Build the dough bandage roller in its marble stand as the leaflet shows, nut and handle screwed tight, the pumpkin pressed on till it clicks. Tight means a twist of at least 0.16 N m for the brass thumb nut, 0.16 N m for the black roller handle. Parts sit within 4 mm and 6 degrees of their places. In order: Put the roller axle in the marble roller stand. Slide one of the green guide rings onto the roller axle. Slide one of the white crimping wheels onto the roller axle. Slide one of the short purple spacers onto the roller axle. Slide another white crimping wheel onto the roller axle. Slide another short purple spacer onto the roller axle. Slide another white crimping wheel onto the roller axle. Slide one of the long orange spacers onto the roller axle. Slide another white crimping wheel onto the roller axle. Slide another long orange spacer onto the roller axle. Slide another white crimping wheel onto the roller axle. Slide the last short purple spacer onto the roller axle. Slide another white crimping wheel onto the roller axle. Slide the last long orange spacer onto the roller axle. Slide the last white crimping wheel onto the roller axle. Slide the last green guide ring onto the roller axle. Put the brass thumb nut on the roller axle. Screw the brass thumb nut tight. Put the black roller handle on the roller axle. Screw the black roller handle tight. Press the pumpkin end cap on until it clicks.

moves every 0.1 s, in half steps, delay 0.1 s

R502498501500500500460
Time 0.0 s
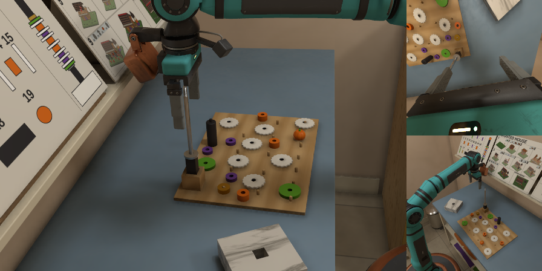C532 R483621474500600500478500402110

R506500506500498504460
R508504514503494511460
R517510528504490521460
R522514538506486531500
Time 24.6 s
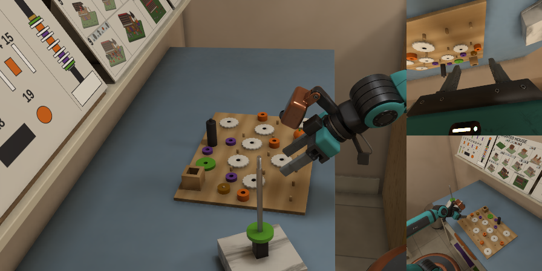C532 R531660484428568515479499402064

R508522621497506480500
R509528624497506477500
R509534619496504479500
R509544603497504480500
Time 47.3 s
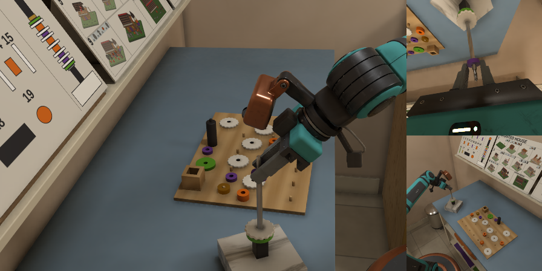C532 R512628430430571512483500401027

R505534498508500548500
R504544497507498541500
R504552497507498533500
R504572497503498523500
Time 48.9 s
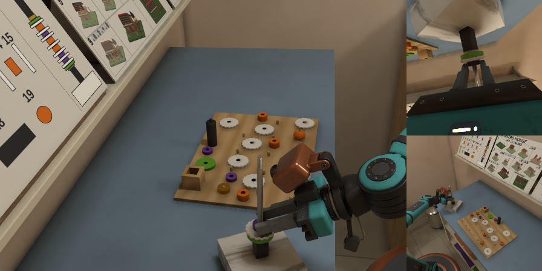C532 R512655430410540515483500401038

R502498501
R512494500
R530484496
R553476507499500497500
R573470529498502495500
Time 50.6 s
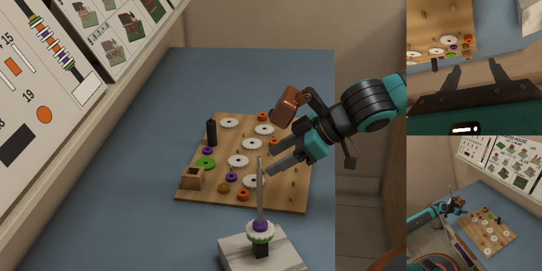C532 R523656480423562516480499402065

R489518634498504483500
R486520639499504481500
R486520644496504482500
R487524646497504480500
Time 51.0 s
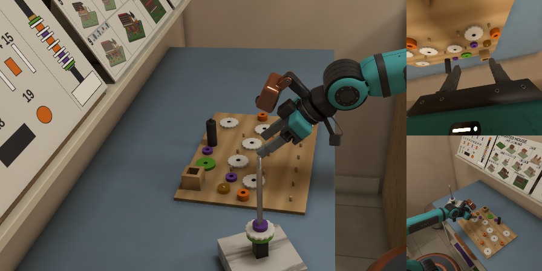C532 R521659501429569515478500402065

R488530644496504479500
R489536638497504480500
R490544620496504482500
R494550597497504485500
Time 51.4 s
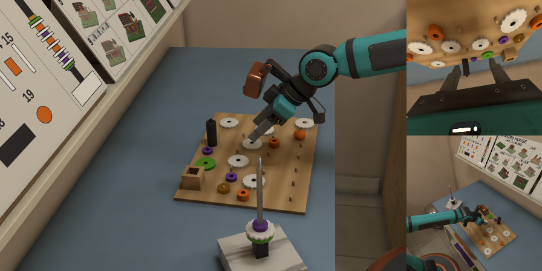C532 R518663525438577515477500403065

R498552561
R500548532499502493500
R501532510
hold
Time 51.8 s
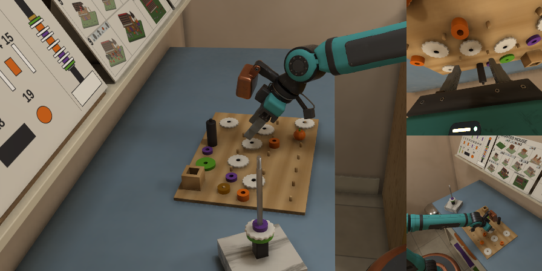C532 R517672538443581514475500403065

hold
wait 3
R501498498
R499498497
hold
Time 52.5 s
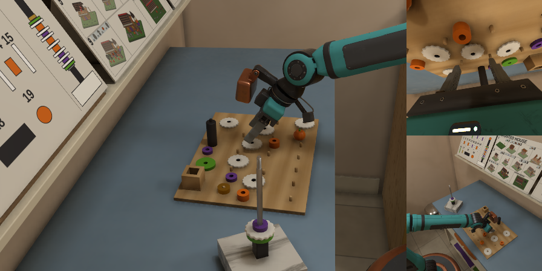C532 R517674538444582514475500403065

hold
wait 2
R503504499
R503512499
R503522499
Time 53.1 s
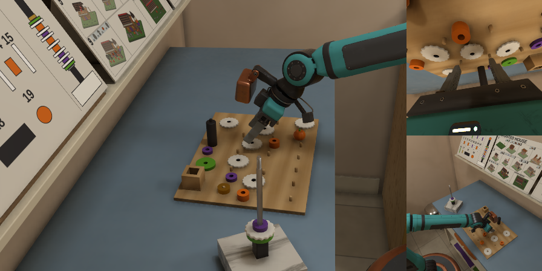C532 R517674538444582514475500403065

R501528498
R501528498
R501526498
R503516499501500498500
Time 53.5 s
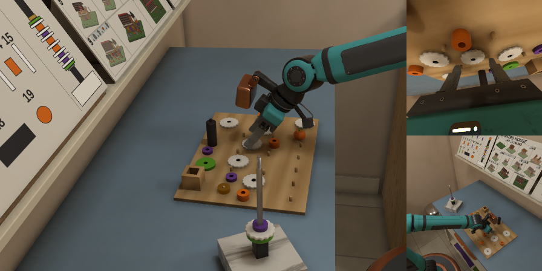C532 R517678538444582514475500403065

hold
hold
R501498498500500500460
R500498500500500500460
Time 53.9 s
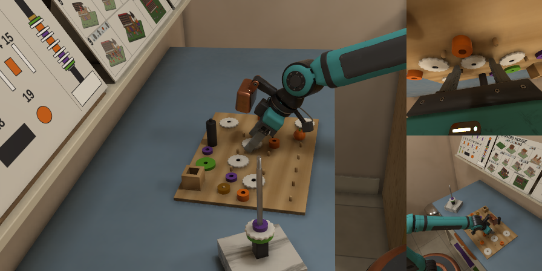C532 R517681538445582515475500403065

R500498500500500500460
R500498500500500500490
R501498498500500500490
R503498499500500500490
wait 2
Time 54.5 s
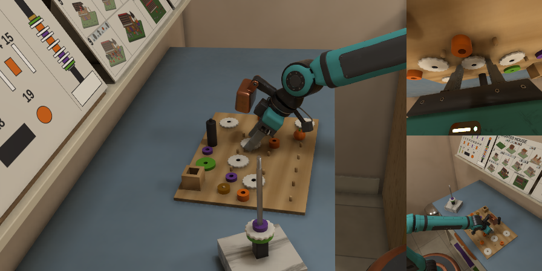C532 R517681538445582515475500403052

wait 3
R501476498
R500452496
R499424472
R500410447500498500500
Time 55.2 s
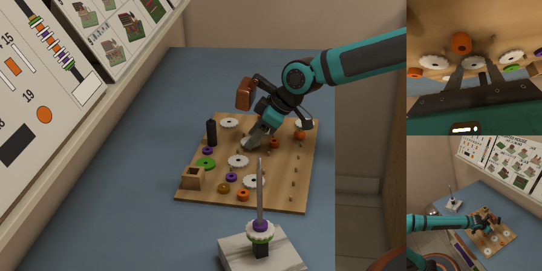C532 R517678538445582515475500403052

R497404418
R498406401
R497410391499496502500
R497414386
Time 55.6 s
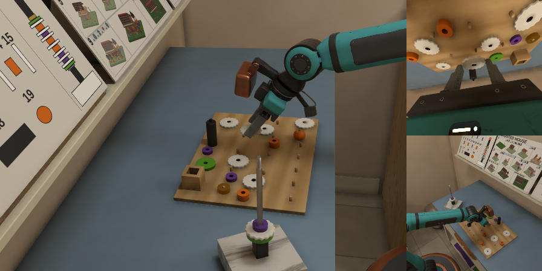C532 R516663527445582515475501403052

R495416385
R496420383497496501500
R495420382
R496420381498496499500
